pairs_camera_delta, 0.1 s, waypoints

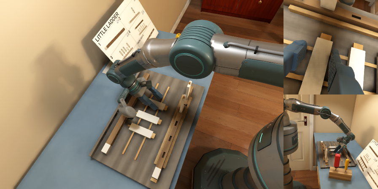R 64 56 838, 65 60 47, -43 80 -43, 46. Base. Camera 800, -11 -51 -85

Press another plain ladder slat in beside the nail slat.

position x=+3 y=+6 z=+10 rotation rx=+0.1 ry=-0.2 rz=+0.1 grip=-4
